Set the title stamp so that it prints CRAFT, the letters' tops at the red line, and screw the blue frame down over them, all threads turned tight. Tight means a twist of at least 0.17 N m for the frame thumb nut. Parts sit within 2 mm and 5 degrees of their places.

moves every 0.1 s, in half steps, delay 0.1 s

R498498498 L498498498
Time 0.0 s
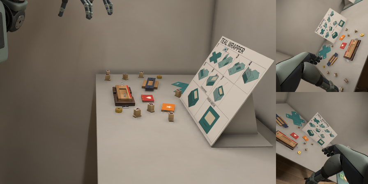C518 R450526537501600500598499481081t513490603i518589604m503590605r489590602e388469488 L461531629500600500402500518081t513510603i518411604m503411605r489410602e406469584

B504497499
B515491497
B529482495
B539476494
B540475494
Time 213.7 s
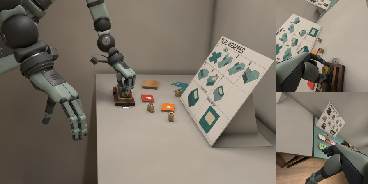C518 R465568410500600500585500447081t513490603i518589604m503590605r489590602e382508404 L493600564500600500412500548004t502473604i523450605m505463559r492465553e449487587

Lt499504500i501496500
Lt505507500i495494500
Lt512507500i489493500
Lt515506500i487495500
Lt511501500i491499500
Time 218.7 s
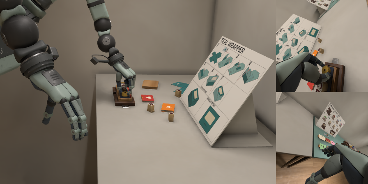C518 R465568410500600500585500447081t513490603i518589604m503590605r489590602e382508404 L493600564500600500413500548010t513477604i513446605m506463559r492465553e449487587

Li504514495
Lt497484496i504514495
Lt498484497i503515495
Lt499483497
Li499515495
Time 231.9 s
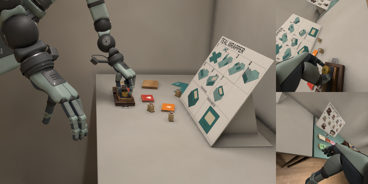C518 R465568410500600500585500447081t513490603i518589604m503590605r489590602e382508404 L493600564500600500412500548014t514480604i513443605m505463559r492465553e449487587

Lt497487497i502514497
Lt497487497i502514496
Li503514496
Lt498486496
Lt497485496i504514495
Li504515495
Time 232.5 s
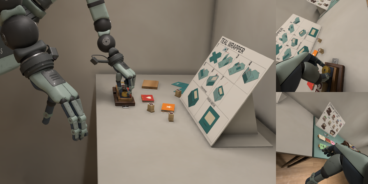C518 R465568410500600500585500447081t513490603i518589604m503590605r489590602e382508404 L493600564500600500412500548010t511477604i514446605m506463559r492465553e449487587

Lt498484497
Lt499483497i501515495
Li499515495
Lt496497500i504503500
Lt495500500i504500500
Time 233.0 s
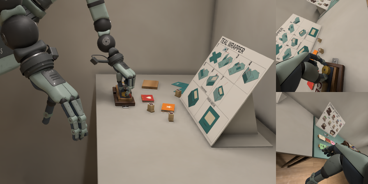C518 R465568410500600500585500447081t513490603i518589604m503590605r489590602e382508404 L493600564500600500412500548005t503474604i522449605m505463559r492465553e449487587

Lt495502500i504499500
Lt499503500i501497500
Lt506506500i495494500
Lt512507500i488493500
Lt515506500i487494500
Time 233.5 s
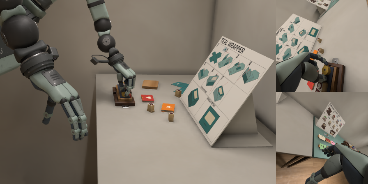C518 R465568410500600500585500447081t513490603i518589604m503590605r489590602e382508404 L493600564500600500412500548009t499476604i525447605m505463559r492465553e449487587

Lt511501500i491499500
Lt506494499i497507499
Lt502487497i501514497
Lt501485496i502515496
Lt497487497i502514496
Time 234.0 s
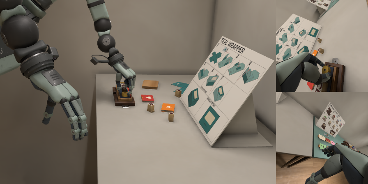C518 R465568410500600500585500447081t513490603i518589604m503590605r489590602e382508404 L493600564500600500412500548011t514477604i513446605m505463559r492465553e449487587

hold
Lt497487497i503514496
Lt497486496
Lt497485496i504515495
Lt498484497
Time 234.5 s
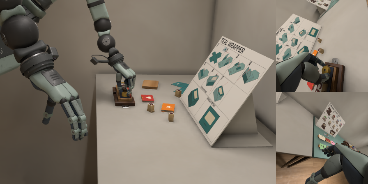C518 R465568410500600500585500447081t513490603i518589604m503590605r489590602e382508404 L493600564500600500412500548010t510477604i516446605m505463559r492465553e449487587

Lt499483497i502515495
Li500515495
Lt502484497i498515495
Lt496499500i503501500
Lt495502500i504498500
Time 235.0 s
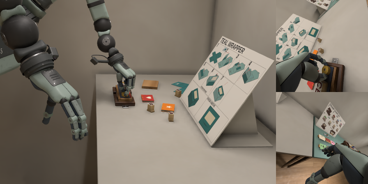C518 R465568410500600500585500447081t513490603i518589604m503590605r489590602e382508404 L493600564500600500412500548003t502472604i524451605m505463559r492465553e449487587

Lt497503500i503497500
Lt502505500i497494500
Lt509507500i490493500
Lt514507500i486494500
Lt513503500i489497500
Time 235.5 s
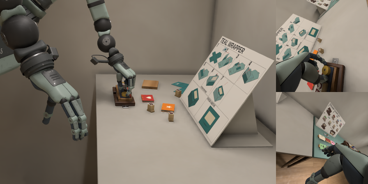C518 R465568410500600500585500447081t513490603i518589604m503590605r489590602e382508404 L493600564500600500412500548013t504479604i521444605m505463559r492465553e449487587

Lt508497499i495504499
Lt503489498i499511498
Lt501485497i502515497
Lt498487497i502514497
Li502514496
Lt498487496i503514495
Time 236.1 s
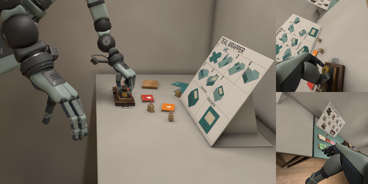C518 R465568410500600500585500447081t513490603i518589604m503590605r489590602e382508404 L493600564500600500413500548010t512477604i513446605m506463559r492465553e449487587

Lt497486496
Lt497485496i504514495
L498500502t497484497i503515495
Lt499483497
Lt500483497i500515495
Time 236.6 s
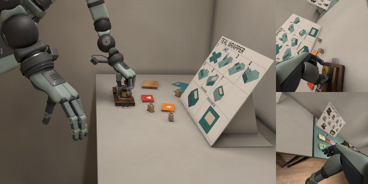C518 R465568410500600500585500447081t513490603i518589604m503590605r489590602e382508404 L493600564500600500412500548009t506476604i519447605m505463559r492465553e449487587

Lt502483497i499515495
Lt496497500i504503500
Lt495500500i505500500
Lt495501500i504498500
Lt499503500i500496500
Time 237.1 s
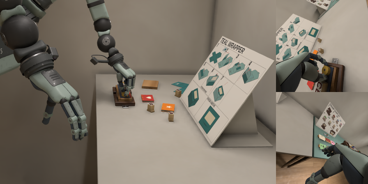C518 R465568410500600500585500447081t513490603i518589604m503590605r489590602e382508404 L493600564500600500412500548006t499474604i526450605m505463559r492465553e449487587

Lt507506500i494493500
Lt514507500i488493500
Lt515506500i488495500
Lt510500499i492501500
Lt504492498i497509498
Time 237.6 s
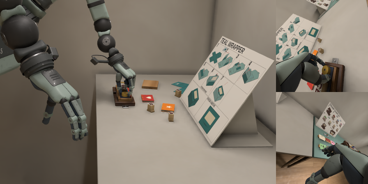C518 R465568410500600500585500447081t513490603i518589604m503590605r489590602e382508404 L493601564500600500412500548017t512481605i515441605m505463559r492465553e449488587

Lt501485497i501515497
Lt497486497i502515496
hold
Lt497487497i502514496
Lt497486496i503514495
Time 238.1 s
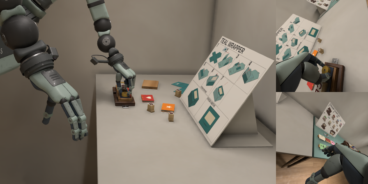C518 R465568410500600500585500447081t513490603i518589604m503590605r489590602e382508404 L493600564500600500412500548011t512477604i513445605m505463559r492465553e449488587

Lt497485496i504515495
Lt497484496i504515495
Lt498483497
Li500515495
Lt501483497i499515495
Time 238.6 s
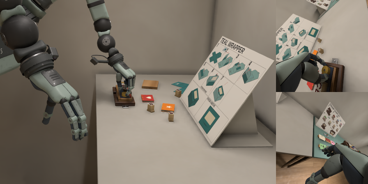C518 R465568410500600500585500447081t513490603i518589604m503590605r489590602e382508404 L493601564500600500412500548008t506475604i520448605m505463559r492465553e449488587

Lt495496500i503504500
Lt494499500i504501500
Lt494501500i505499500
Lt497502499i502498499
Lt504505500i496495500
